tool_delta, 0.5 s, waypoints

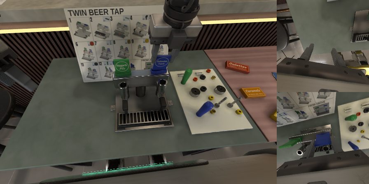R 78 228 290, -6 99 14, 99 5 11, 49. L -301 217 179, 0 100 0, 97 0 -24, 59. Base. Head -6 55. Camera 427, 0 82 57, 100 0 0

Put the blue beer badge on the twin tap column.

R499502505498493500494 L500500500 B500500500 E499500
